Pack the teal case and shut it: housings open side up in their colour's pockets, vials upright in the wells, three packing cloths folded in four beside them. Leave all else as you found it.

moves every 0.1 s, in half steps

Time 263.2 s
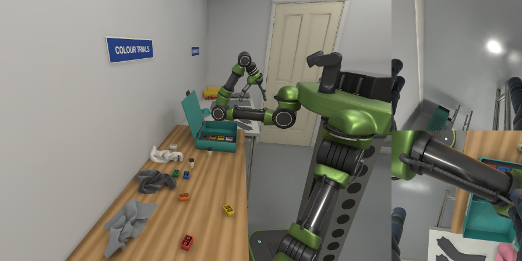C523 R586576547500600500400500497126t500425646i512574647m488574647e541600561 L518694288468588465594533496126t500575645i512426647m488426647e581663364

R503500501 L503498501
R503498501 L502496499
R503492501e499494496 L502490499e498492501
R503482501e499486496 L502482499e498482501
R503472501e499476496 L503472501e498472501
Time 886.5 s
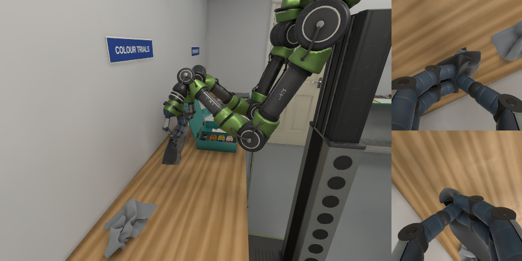C523 R487592500500600501582500443000t500496646i512505646m488505647e575580501 L476591448499600500425499434000t500508642i512491644m488493644e553578419

R502572499 L502572499499508496500
R518572496 L518572496499508498500
R531570492 L531570492500508500500
R539566492 L541568491501508502500
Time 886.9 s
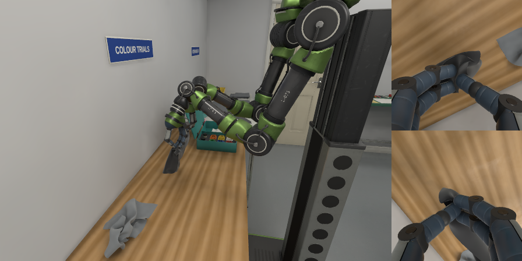C523 R489603500500600501582500443000t500496646i512505646m488505647e582582502 L478603448501600500422500438000t500508642i512491644m488493644e558580415

R545564490 L543562490501508502500
R547560489 L547560489501508502500
R551558488 L549558489500506500500
R553556489 L555556487500506500500
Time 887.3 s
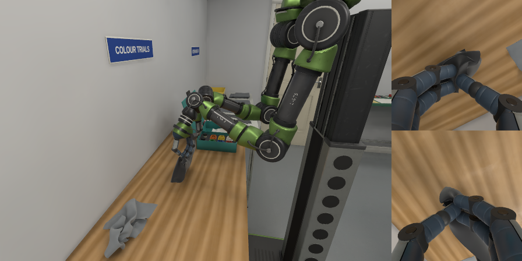C523 R497613498500600501582500443000t500496646i512505646m488505647e592584504 L485613446500600500419500441000t500508642i512491644m488493644e568583410

R557554488 L557552488500506500500
R561552487 L561550487500506500500
R563550486 L563550486500506500500
R563548486 L563550486502506499500
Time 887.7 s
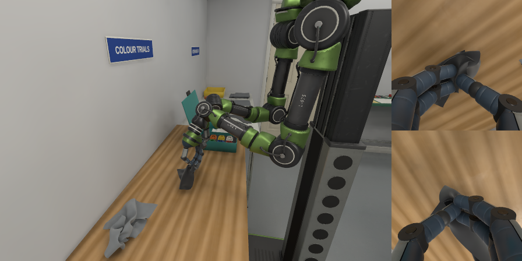C523 R508624496500600501582501443000t500496646i512505646m488505647e603585506 L496624443500600500417500444000t500508642i512491645m488493644e577585403

R563548486 L563548486502506499500
R561548487 L561548487500506500500
R561548487 L560546485500506500500
R561546487 L563546486500506500500
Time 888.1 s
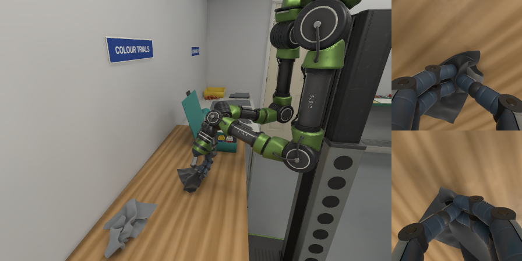C523 R518632493500600501582501443000t500496646i512505646m488505647e613585509 L507632441500600500415500447000t500508642i512491645m488493644e587585396

R563544486 L563546486500506500500
R565544486 L565544486500506500500
R565544486 L565544486
R565544488 L565542486500506500500
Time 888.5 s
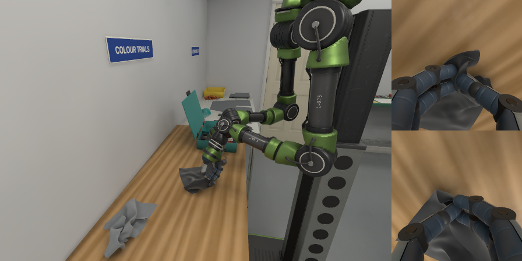C523 R529640491500600501582501443000t500496646i512505646m488505647e622584513 L517640439500600500413500450000t500508642i512491645m488493644e594584389

R567542485 L566542483
R567540487 L567540485500506500500
R565538486 L567538485502506499500
R557532488 L557532488
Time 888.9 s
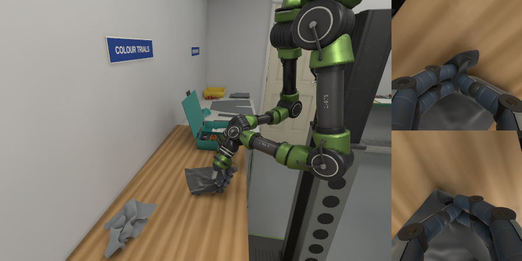C523 R540647488500600501582501443000t500496646i512505646m488505647e629582519 L528647436500600500412500453000t500508642i512491645m488493644e599582380

R545524490 L545526490
R528514495 L525514494500502500500
L511506496
hold
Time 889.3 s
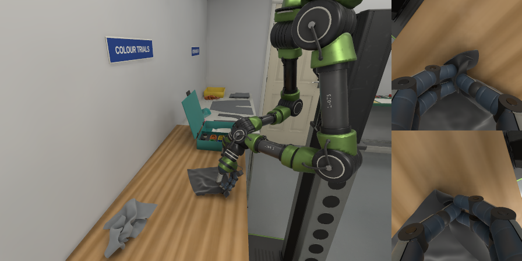C523 R544649488500600501582501443000t500496646i512505646m488505647e631581522 L533649435500600500411500454000t500508642i512491645m488493644e601581376

hold
hold
L502500499
R502500499 L501504497t500490495i500509496m500507496
L501510496t500501500i500499500m500497500
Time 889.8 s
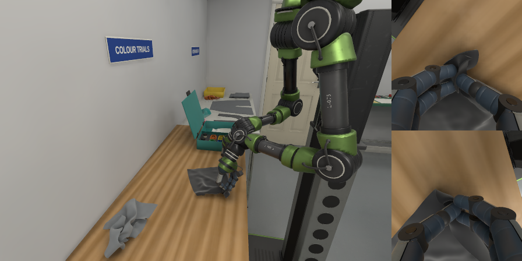C523 R544649488500600501582501443000t500496646i512505646m488505647e631581522 L533650435500600500411500454000t500508642i512491645m488493644e601581376

L500514494t500513503i500489502m500487502
L500514494t500517503i500486502m500484502
Lt500516503i500486501m500486502
Li500492501m500492501
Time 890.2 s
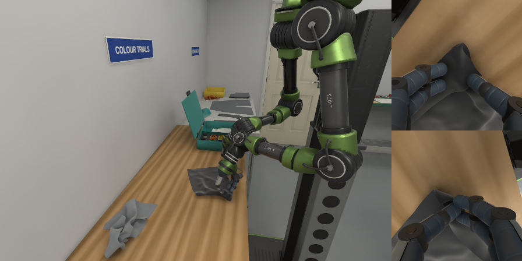C523 R544649488500600501582501443000t500496646i512505646m488505647e631581522 L533652434500600500411500454025t500522645i512479646m488479646e602581376

L500500500t500503500i500497500
Lm500499500
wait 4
L501500502
hold
hold
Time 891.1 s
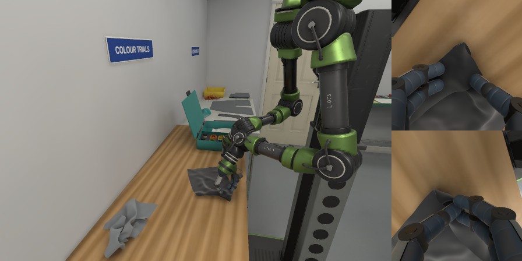C523 R544649488500600501582501443000t500496646i512505646m488505647e631581522 L533652434500600500411500454031t500525645i512477646m488476646e601581376

hold
L502484499
L499468498
L498444501
L491432505500502500500
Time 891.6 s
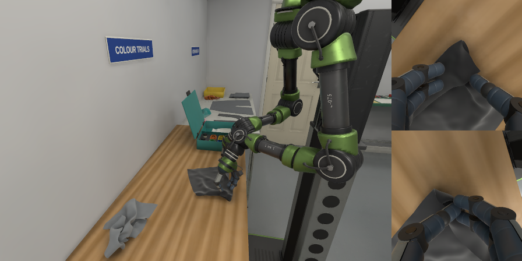C523 R544649488500600501582501443000t500496646i512505646m488505647e631581522 L532648434500600500411500454031t500525645i512477646m488476646e602581376

L478438517500512500500
L464454531500522500500
L453472542497530499500
L446482549498534501500
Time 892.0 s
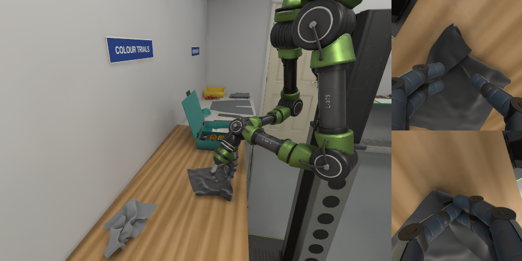C523 R544649487500600501582501443000t500496646i512505646m488505647e631581522 L528639438500600500408500461031t500525645i512477646m488476646e600582380

L445486551500534500500
L443488552500534500500
L443486552500534500500
L446488553500536500500
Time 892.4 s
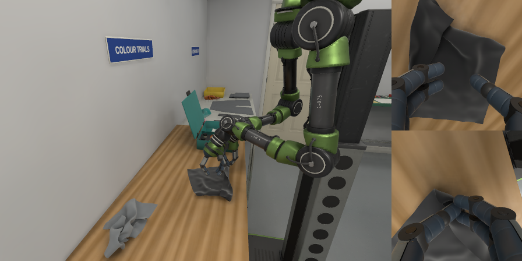C523 R544649488500600501582501443000t500496646i512505646m488505647e631581522 L517637448500600499401500483031t500525645i512477646m488476646e593584388

L447494557502536499500
L450500560502534499500
L454508565502534499500
L457514568500534500500
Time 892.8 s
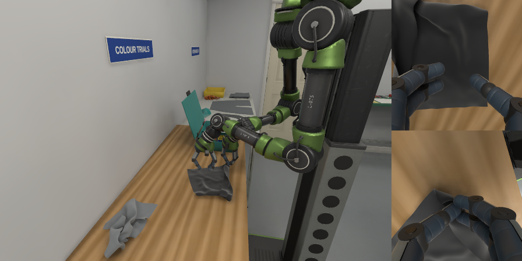C523 R544649488500600501582501443000t500496646i512505646m488505647e631581522 L509636456501600499400501502031t500525645i512477646m488476646e586585396

L460522572499534498500
L462526573499532498500
L463528575501532497500
L465528574501532497500
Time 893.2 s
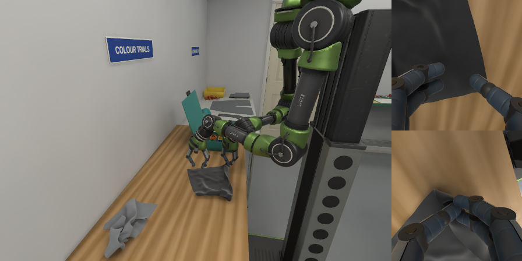C523 R544649488500600501582501443000t500496646i512505646m488505647e631581522 L501641470503600498403503524031t500525645i512477646m488476646e577585405

L468534571501528497500
L472540564502524499500
L482544548
L491538532
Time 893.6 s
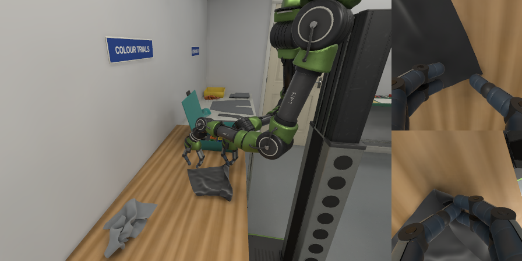C523 R544650488500600501582501443000t500496646i512505646m488505647e631581522 L496647481504600498407504537031t500525645i512477646m488476646e569583414

L499526517
hold
L502502499500500500500
hold
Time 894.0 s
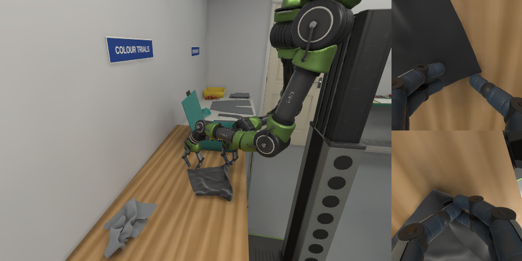C523 R544649488500600501582501443000t500496646i512505646m488505647e631581522 L496651484503600498408504538031t500525645i512477646m488476646e568583415

hold
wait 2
R499498498500502500500 L500502500
R497498499500506500500 L499506498
R494500500500508500500 L499510498
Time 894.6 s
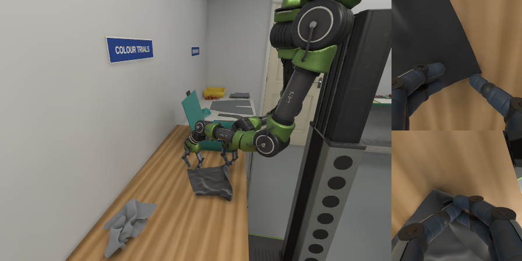C523 R544649488500600501581500442000t500496646i512505646m488505647e631581522 L496652484504600498408504538031t500525645i512477646m488476646e568582416

R491500499500510500500 L499514498
R491500499500512500500 L500516500
R491498499500512500500 L500518500
R491498499500512500500 L499518498
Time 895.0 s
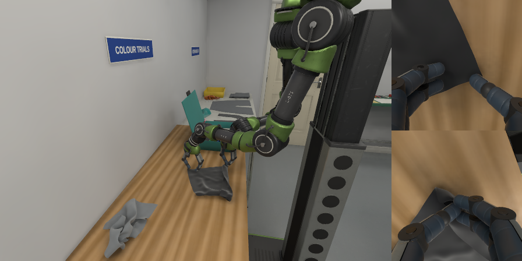C523 R542650488500600500578500437000t500496646i512505646m488505647e629582520 L495654484504600498408504538031t500525645i512477646m488476646e567582416

R489498499500512500500 L499518498
R492500501500510500500 L499516498
R494500500500508500500 L500510500
L500506500
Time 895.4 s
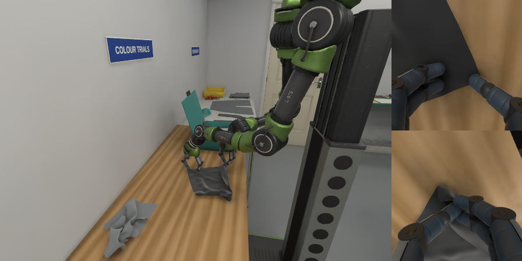C523 R541650488500600500574500432000t500496646i512505646m488505647e628582519 L495657484503600498408504538030t500524645i512477646m488476646e567582417

Lt500501501
hold
hold
Lt500497501i500505500m500505500
hold
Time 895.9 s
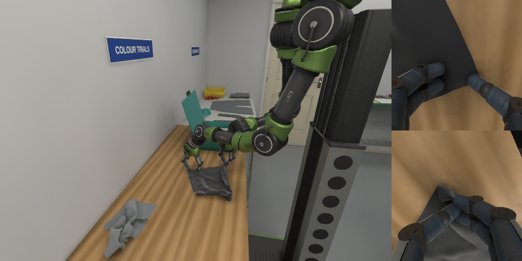C523 R540650488500600500573500432000t500496646i512505646m488505647e627582519 L495657484503600498408503538029t500523645i512477646m488477646e567582417

Lt500497501
L505504496t500496500i500505500m500505500
Lt500496500i500505500m500505500
Lt500499500i500501500m500501500
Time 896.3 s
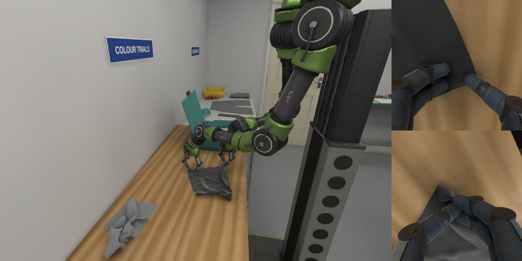C523 R540650488500600500573500432000t500496646i512505646m488505647e627582519 L494657485503600498408503538020t500519645i512482647m488482646e567582417

Lt500496499i500503499m500503499
Lt500493498i500505498m500505498
hold
hold
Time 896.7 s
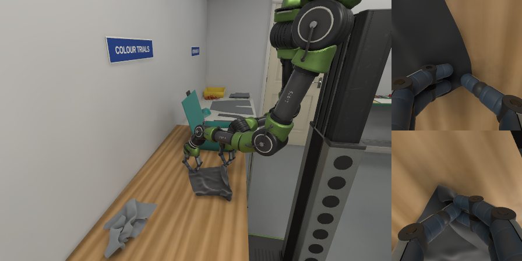C523 R540650488500600500573500432000t500496646i512505646m488505647e627582519 L495657484503600498408504538010t500514644i512487645m488486645e567582417

Lt500497499i500503499m500503499
Li500502500m500502500
Lm500502500
hold
Lt500499500
Lt500500501
Lt500502502i500499501m500499501
L502498499501498502500i500498501
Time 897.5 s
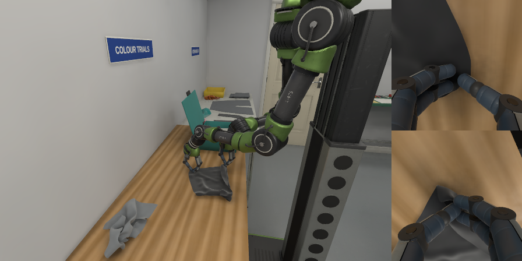C523 R541650488500600500573500432000t500496646i512505646m488505647e627582519 L495657484504600498408504538003t500510643i512490645m488489645e567582417

L504494499
L505490496501494504500t500502501
L505486496504492505500t500502501
L508484498504490505500t500504501i500497501m500497501
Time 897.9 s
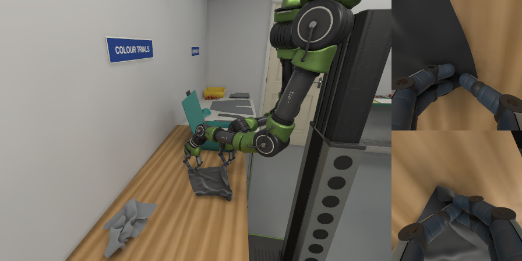C523 R540650488500600500573500432000t500496646i512505646m488505647e627582519 L495656484501600499406501535007t500512645i512489646m488488646e568583416

L511484496504492505500
L519486494
L523488493
L522490495
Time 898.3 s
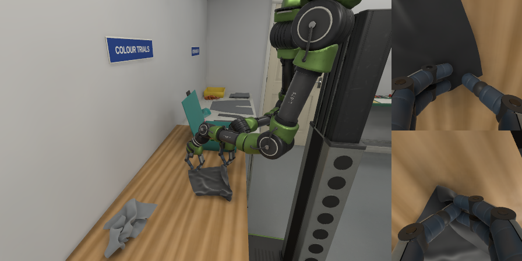C523 R541650488500600500573500432000t500496646i512505646m488505647e627582519 L498653483500600501405499532012t500515645i512486646m488486646e571583413

L518492496
hold
hold
L504498499
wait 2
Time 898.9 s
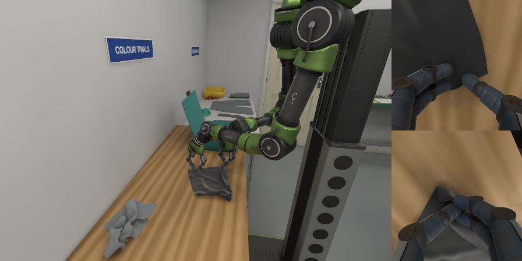C523 R540650488500600500573500432000t500496646i512505646m488505647e627582519 L500653483500600501405500532012t500515645i512486646m488486647e572584412

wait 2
Lt500504500i500495500m500496500
Lt500513500i500487500m500487500
Lt500516500i500484500m500484500
Li500487500
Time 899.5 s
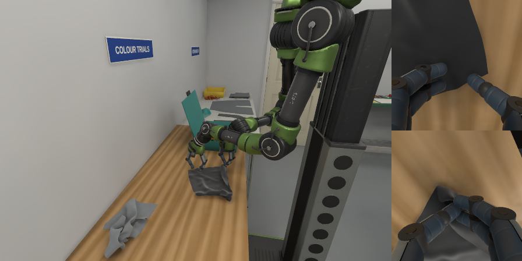C523 R540650488500600500573500432000t500496646i512505646m488505647e627582519 L500653483500600501405500532025t500522645i512479647m488479647e572584412

hold
hold
hold
hold
L500502500
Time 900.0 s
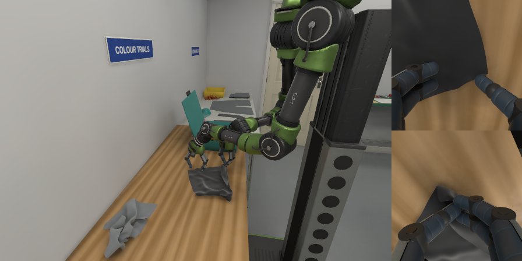C523 R540650488500600500573500432000t500496646i512505646m488505647e627582519 L500653483500600501405500532045t500532645i512469647m488469647e572584412

L500506500
L498512501
L498516501
L496516501
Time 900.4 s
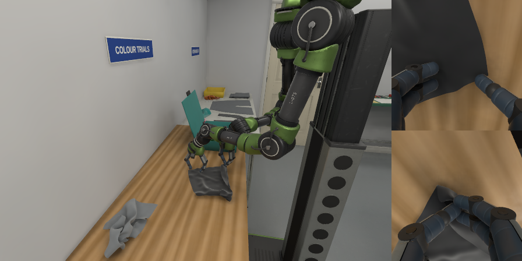C523 R540650488500600500573500432000t500496646i512505646m488505647e627582519 L499655483500600501405500532045t500532645i512469647m488469647e572584413

L497516503
L497514503
L499512503
hold
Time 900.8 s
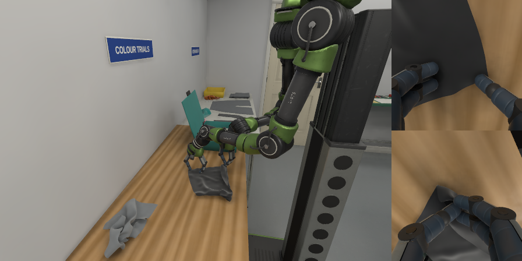C523 R541650488500600500573500432000t500496646i512505646m488505647e627582519 L499657484500600500405500533046t500532645i512469646m488469646e571583414

hold
hold
Lt500496500i500504500m500504500
Lt500488500i500511500m500512500
Lt500489500
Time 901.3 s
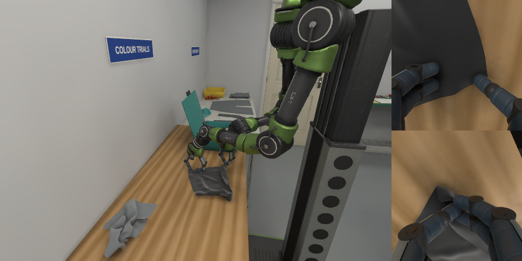C523 R541650488500600500573500432000t500496646i512505646m488505647e627582519 L499657484500600500405500533040t500528645i512471646m488471646e570583414

Lt500499500i500501500m500501500
Lt500495499i500504500m500503500
Lt500492498i500506499m500505499
hold
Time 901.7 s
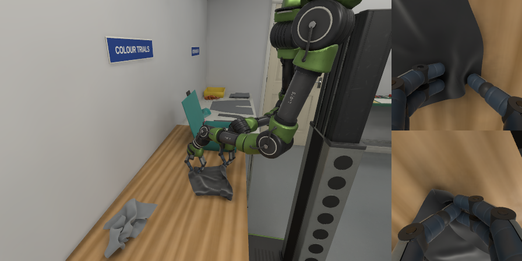C523 R541650488500600500573500432000t500496646i512505646m488505647e627582519 L499657484500600500405500532025t500520645i512478646m488478646e570583414

hold
Lt500496499i500504500m500504500
Li500503500m500504500
Lm500503500
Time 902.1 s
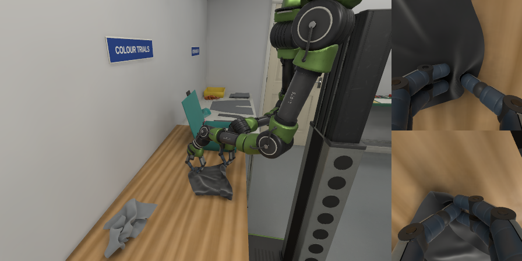C523 R541650488500600500573500432000t500496646i512505646m488505647e627582519 L499657484500600500405500532013t500514643i512483645m488484645e570583414

Lt500500501m500501500
Lt500502501i500500501m500499501
Li500499501
Lt500502501
hold
Lt500495499i500503500m500503500
Lt500488495i500509497m500509497
Lt500482491i500514495m500514495
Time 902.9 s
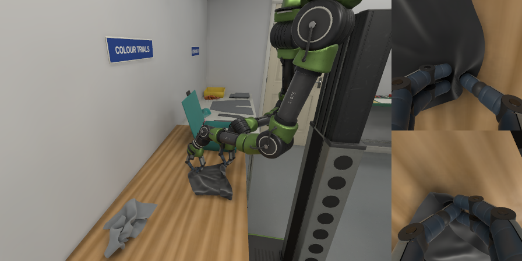C523 R541650488500600500573500432000t500496646i512505646m488505647e627582519 L499657484500600500405500532011t500513644i512485645m488485645e570583414

Lt500485492i500513495m500513495
Lt500489495i500510497
Lm500509497
L501498497
Li500509497m500510497
L501498497t500489495i500510496m500510496
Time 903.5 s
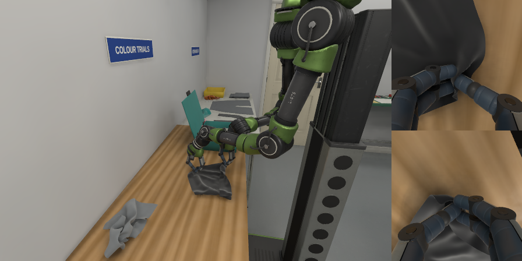C523 R540650488500600500573500432000t500496646i512505646m488505647e627582519 L499658484500600501405500532000t500505641i512492644m488491644e570583414

L502498499
Lm500510496
hold
Li500510496
Lt500488494
Lm500511495
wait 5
L501492497500498500500
L501482496
